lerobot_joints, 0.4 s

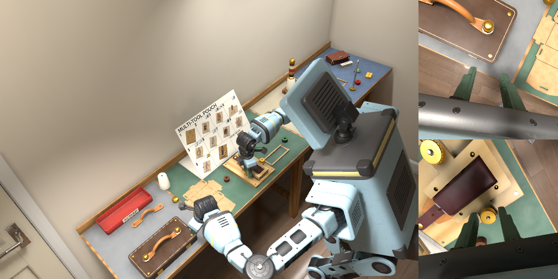R joints 113 5 -93 76 -94 86 -162, 523 33 863, 1 -1 -100, -81 59 -1, 35. L joints 99 76 -67 104 -103 77 28, 531 453 931, 35 1 -94, 0 -100 0, 41. Torso joints 393. Base. Camera -91 1047 2213, 46 -57 -68, -83 -55 -11
{"right_j1.pos": 113.2, "right_j2.pos": 4.5, "right_j3.pos": -92.7, "right_j4.pos": 76.3, "right_j5.pos": -94.2, "right_j6.pos": 86.1, "right_j7.pos": -161.7, "right_grip.pos": 31, "left_j1.pos": 98.6, "left_j2.pos": 75.7, "left_j3.pos": -66.9, "left_j4.pos": 104.4, "left_j5.pos": -103.3, "left_j6.pos": 77.4, "left_j7.pos": 28.5, "left_grip.pos": 37, "t1.pos": 392.8, "forward.pos": 0.0, "left.pos": 0.0, "turn_left.pos": 0.0}

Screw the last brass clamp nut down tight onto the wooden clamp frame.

{"right_j1.pos": 113.2, "right_j2.pos": 4.5, "right_j3.pos": -92.7, "right_j4.pos": 76.2, "right_j5.pos": -94.2, "right_j6.pos": 86.1, "right_j7.pos": -163.1, "right_grip.pos": 31, "left_j1.pos": 98.6, "left_j2.pos": 75.7, "left_j3.pos": -66.9, "left_j4.pos": 104.4, "left_j5.pos": -103.3, "left_j6.pos": 77.4, "left_j7.pos": 28.5, "left_grip.pos": 37, "t1.pos": 392.8, "forward.pos": 0.0, "left.pos": 0.0, "turn_left.pos": 0.0}
